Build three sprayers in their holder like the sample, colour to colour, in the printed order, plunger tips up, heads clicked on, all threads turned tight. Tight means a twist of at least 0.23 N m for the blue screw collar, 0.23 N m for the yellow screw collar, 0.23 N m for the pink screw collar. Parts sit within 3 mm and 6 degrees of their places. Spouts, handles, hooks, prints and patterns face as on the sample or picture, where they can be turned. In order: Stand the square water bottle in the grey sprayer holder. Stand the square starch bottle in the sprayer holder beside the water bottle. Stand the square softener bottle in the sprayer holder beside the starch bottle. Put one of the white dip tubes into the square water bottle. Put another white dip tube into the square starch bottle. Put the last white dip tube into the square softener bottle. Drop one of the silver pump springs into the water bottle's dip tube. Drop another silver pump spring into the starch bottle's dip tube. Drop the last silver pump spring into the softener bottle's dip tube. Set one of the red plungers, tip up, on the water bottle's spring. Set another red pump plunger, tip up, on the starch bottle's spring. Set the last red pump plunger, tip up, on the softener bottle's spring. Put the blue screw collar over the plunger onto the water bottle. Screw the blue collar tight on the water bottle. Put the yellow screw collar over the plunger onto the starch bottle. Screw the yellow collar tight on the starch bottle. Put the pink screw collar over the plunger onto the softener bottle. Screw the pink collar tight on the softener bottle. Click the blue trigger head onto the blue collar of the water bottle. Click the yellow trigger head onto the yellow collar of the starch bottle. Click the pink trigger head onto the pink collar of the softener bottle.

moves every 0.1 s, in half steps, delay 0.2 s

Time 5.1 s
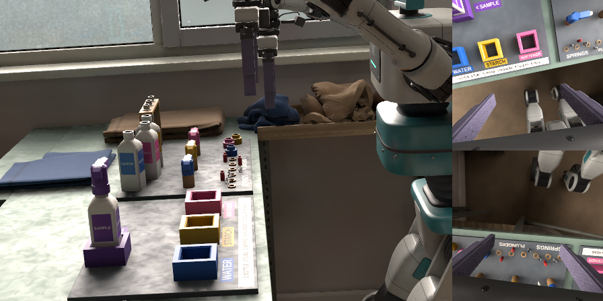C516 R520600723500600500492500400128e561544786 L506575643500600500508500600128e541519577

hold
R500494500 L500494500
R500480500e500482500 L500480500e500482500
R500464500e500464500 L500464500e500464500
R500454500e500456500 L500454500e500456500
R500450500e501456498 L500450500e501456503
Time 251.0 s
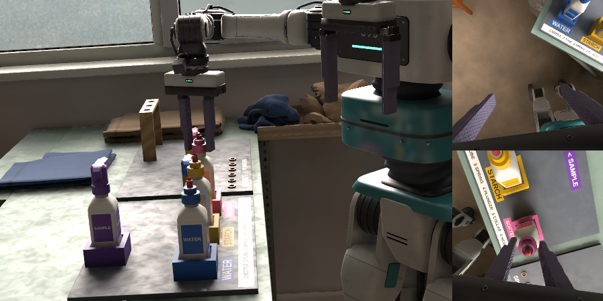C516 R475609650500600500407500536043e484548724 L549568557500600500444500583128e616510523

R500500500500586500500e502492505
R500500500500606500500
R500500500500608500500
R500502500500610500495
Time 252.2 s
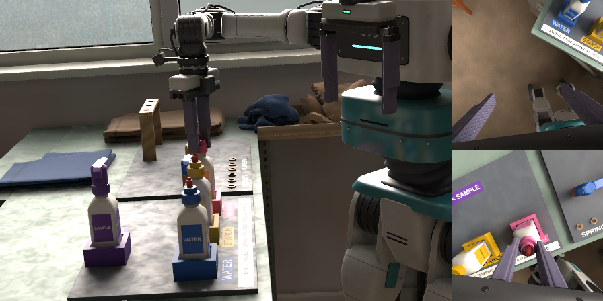C516 R475609650500600500563500578033e484548725 L549568557500600500444500583128e616510523

R500500500500610500500
R500500500500610500500
R500502500500610500500
R500502500500610500500
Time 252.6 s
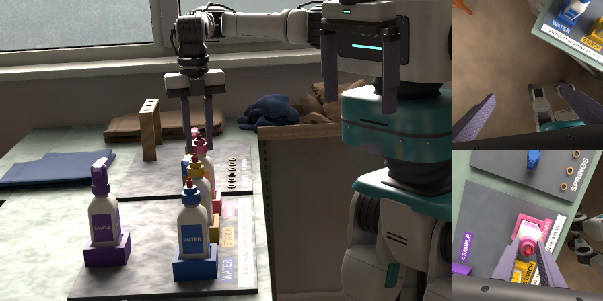C516 R475609650500600500600500505033e484547725 L549568557500600500444500583128e616510523

R500502500500610500500e500496500
R500502500500610500500
R500502500500610500500
R500502500500610500500
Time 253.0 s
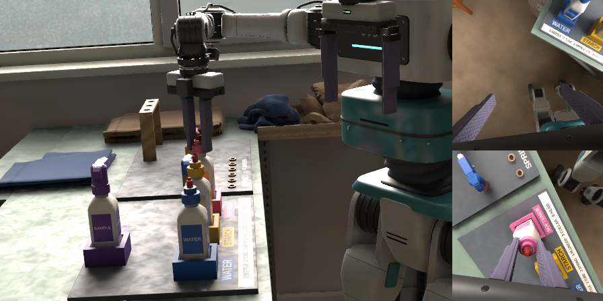C516 R475609650500600500571500430033e484547725 L549568557500600500444500583128e616509523

R500502500500610500500e501496498
R500502500500610500500
R500502500500610500500
R500502500500610500500
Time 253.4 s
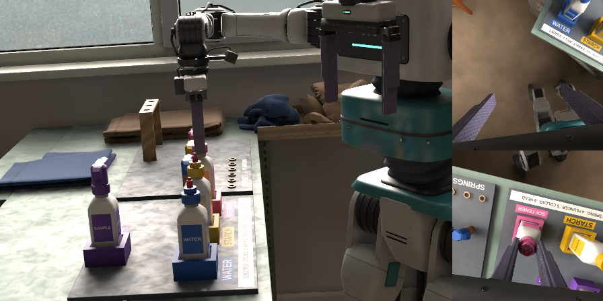C516 R475609650500600500506500400033e484547725 L549568557500600500444500583128e616509523

R500502500500610500500e501492503
R500502500500610500500
R500502500500602500500
R500500500500564500500
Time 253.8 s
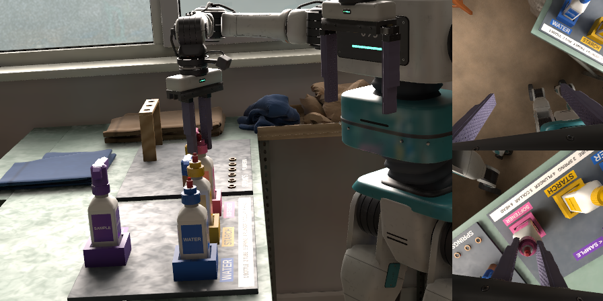C516 R475610650500600500423500436033e484546725 L549568557500600500444500583128e616510523

hold
hold
hold
R500500500500496500510
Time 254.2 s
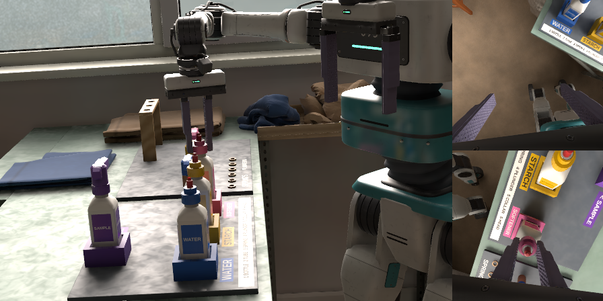C516 R475610650500600500402500481033e484546725 L549568557500600500444500583128e616510523

R500500500500486500500
R500500500500452500500
R500500500500416500500
R500500500500400500500
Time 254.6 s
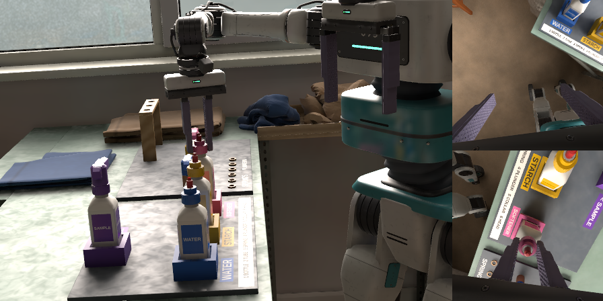C516 R475610650500600500403500476033e484546725 L549568557500600500444500583128e616510523

R500500500500398500500e501496503
R500500500500398500500
R500500500500398500500
R500500500500398500500
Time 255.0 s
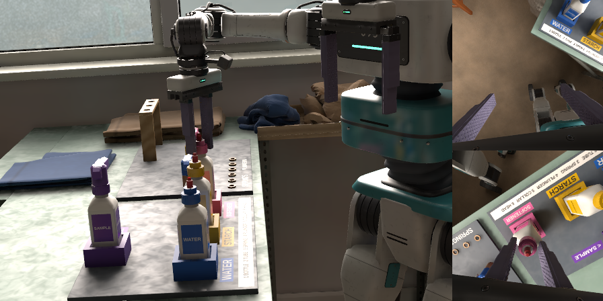C516 R475610650500600500441500419043e484547725 L549568557500600500444500583128e616510523

R500500500500398500500
R500502500500398500500e499496496
R500500500500398500500
R500500500500398500500
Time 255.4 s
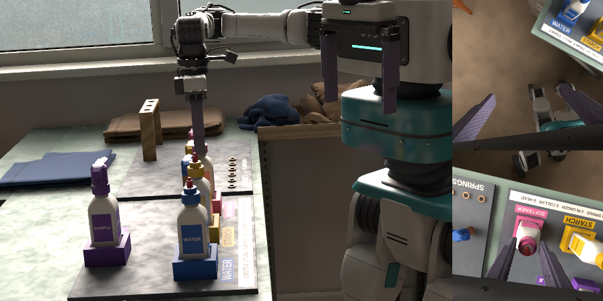C516 R475610650500600500515500401043e484547725 L549568557500600500444500583128e616510523

R500500500502398501500
R500500500502398501500
R500500500500398500500
R500500500500396500500e501498503
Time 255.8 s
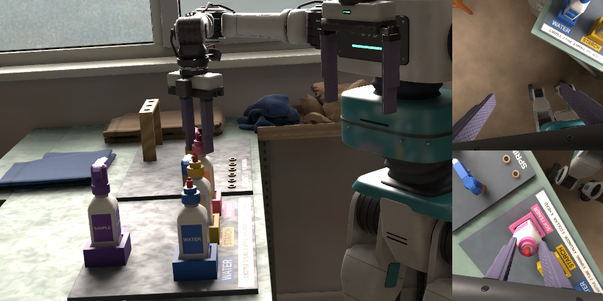C516 R475610650500600500580500440043e484547725 L549568557500600500444500583128e616510523

R500500500500396500500
R500500500500398500500
R500500500500398500500
R500500500500398500500e501494498
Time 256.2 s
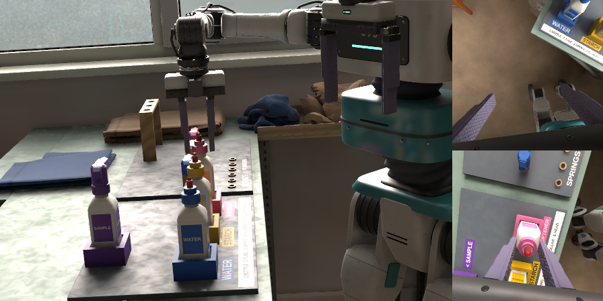C516 R475610650500600500599500514043e484548725 L549568557500600500444500583128e616510523

R500500500500398500500
R500500500500398500500
R500500500500398500500
R498500499500398500500
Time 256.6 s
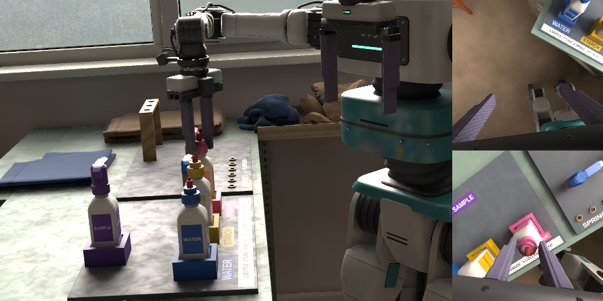C516 R475610650500600500561500579043e484547724 L549568557500600500444500583128e616510523

R500500500500404500483
R500500500500436500500
R500500500500472500500
hold
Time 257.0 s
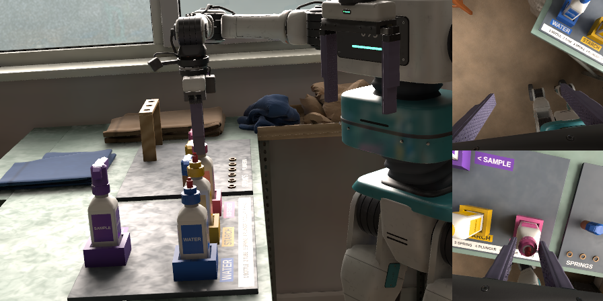C516 R475610650500600500490500599043e484548724 L549568557500600500444500583128e616510523

hold
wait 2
R500500500500500500492
hold
hold
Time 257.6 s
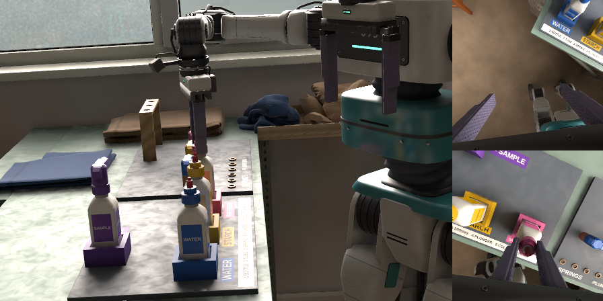C516 R475610650500600500477500597033e484549724 L549568557500600500444500583128e616510523

R500500500500546500500e501494503
R500500500500592500500
R500500500500608500500
R500500500500608500500
R500500500500608500500e501496503
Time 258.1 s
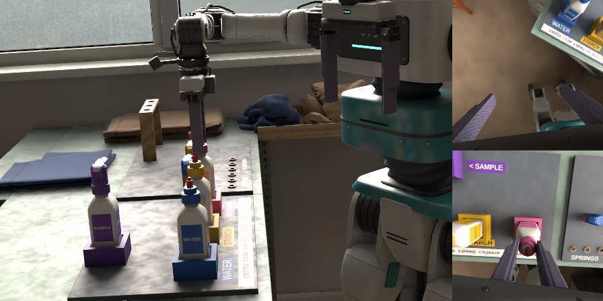C516 R475610650500600500521500598033e484548725 L549568557500600500444500583128e616509523

R500500500500610500500
R500500500500610500500
R500500500500610500500
R500500500500608500500e501494498
